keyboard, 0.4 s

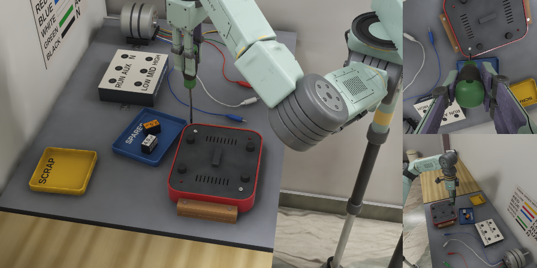R -21 644 911, 0 100 0, -53 -1 -85, 31. Base. Camera 886, 0 68 73, 100 0 0

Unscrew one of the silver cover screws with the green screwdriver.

> d8 f9 s5 e11 l1 x31
